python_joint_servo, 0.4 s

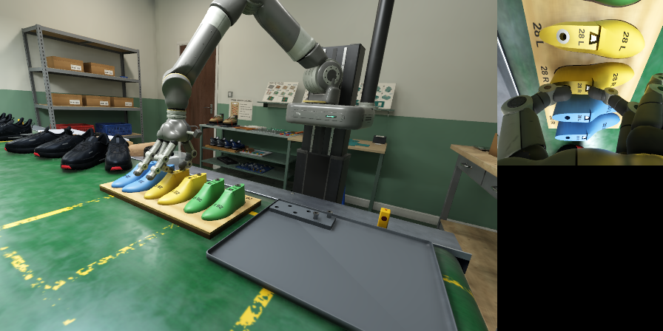R joints 37 48 7 101 -17 35 -40, 534 -288 81, 3 0 -100, 100 9 3, 27, tips 0 -26 155, 30 123 159, 0 24 160, -30 123 159. Torso joints 853. Base. Camera 1006 359 317, -78 -57 -26, -60 80 7
arm.servo_j([0.646, 0.833, 0.116, 1.765, -0.288, 0.613, -0.700])
arm.gripper.move(0.027)
arm.move_thumb(0.000, -0.026, 0.155)
arm.move_index(0.030, 0.123, 0.159)
arm.move_middle(0.000, 0.024, 0.160)
arm.move_ring(-0.030, 0.123, 0.159)
torso.move(0.853)
base.move(0.000, 0.000, 0.000)

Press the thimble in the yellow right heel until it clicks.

arm.servo_j([0.636, 0.742, 0.133, 1.854, -0.271, 0.595, -0.680])
arm.gripper.move(0.026)
arm.move_thumb(0.000, -0.026, 0.162)
arm.move_index(0.030, 0.125, 0.156)
arm.move_ring(-0.030, 0.125, 0.156)
base.move(0.000, 0.000, 0.001)
